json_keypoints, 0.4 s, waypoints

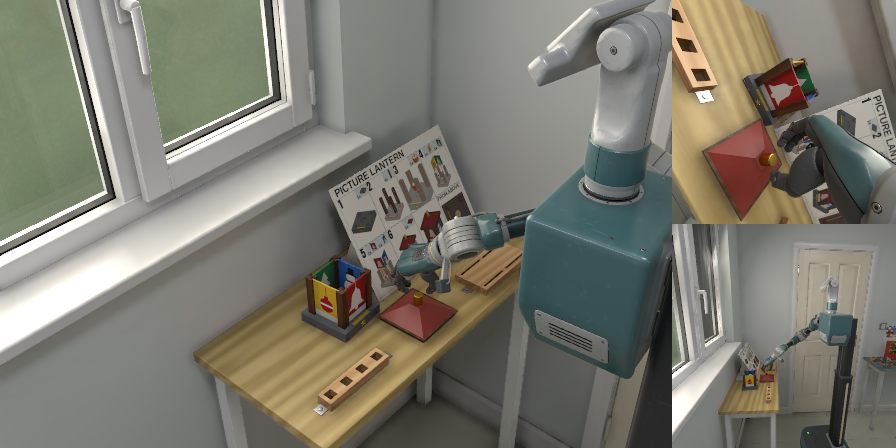R 511 -242 89, 11 -32 -94, 94 34 -1, 36, tips 15 21 124, 24 72 125, 7 72 125, -10 40 66, -21 39 60. Base. Camera -240 871 1192, 54 -62 -57, -77 -64 -5
{"arm": {"points": [498.3, -203.5, 202.0, 484.9, -251.7, 89.4, 537.2, -232.5, 88.8], "thumb": [15.0, 21.3, 123.8], "index": [23.8, 72.2, 125.4], "middle": [6.7, 71.8, 124.8], "ring": [-9.9, 39.8, 65.9], "little": [-21.2, 38.9, 59.5]}, "base": [0.0, 0.0, 0.000]}

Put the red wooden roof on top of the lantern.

{"arm": {"points": [497.8, -203.1, 175.0, 485.8, -251.5, 62.4, 537.9, -232.4, 62.3], "thumb": [15.1, 21.4, 123.9], "index": [23.8, 71.7, 125.3], "middle": [6.7, 71.9, 124.7], "ring": [-9.9, 39.8, 65.8], "little": [-20.9, 38.8, 59.6]}}
